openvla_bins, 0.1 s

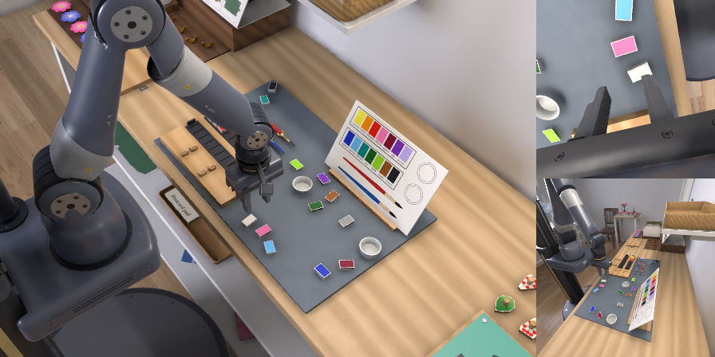R -24 49 1241, 3 65 76, -82 45 -35, 38. Base. Camera 1056, -1 -65 -76

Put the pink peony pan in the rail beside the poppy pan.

130 137 127 130 127 129 88 128 128 128
